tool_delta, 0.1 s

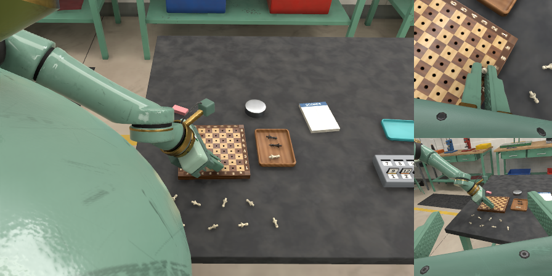R 182 321 69, -38 7 92, 92 -9 38, 110. L 25 595 495, 57 79 22, 36 1 -93, 6. Camera 627, 1 72 69, 100 -1 0

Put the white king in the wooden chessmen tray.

R500500500 L505500494500500500501
